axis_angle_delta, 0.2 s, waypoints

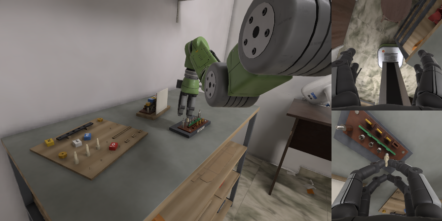R 208 -580 78, 10 2 -99, -17 99 1, 3, tips 18 -10 147, 18 9 147, -18 6 146, -18 -5 146. L 452 78 190, 0 0 -100, 0 -100 0, 126, tips 18 74 147, 18 -74 147, -18 -74 147, -18 74 147. Base. Camera 190 102 357, 13 -92 -37, -99 -16 6

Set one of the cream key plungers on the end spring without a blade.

right position: 0.0 0.1 -0.4; gripper: 0.0; thumb: 0.0 0.9 -0.4; index: 0.0 -1.4 -0.7; middle: 0.0 -1.1 -0.5; ring: 0.0 1.1 -0.5
left position: 0.0 0.0 0.0; rotation: -0.71 -0.71 0.03 0.1
base: 0.0 0.0 0.0
